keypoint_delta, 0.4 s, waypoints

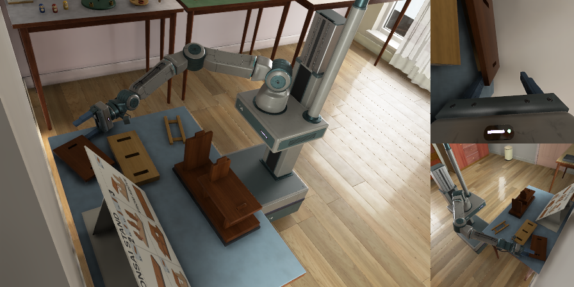R -369 887 917, -63 15 -76, -10 -99 -11, 80. Base. Camera 939, 9 69 72, 99 -14 0

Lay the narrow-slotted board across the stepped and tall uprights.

R496501495500499500501498500 B500500500
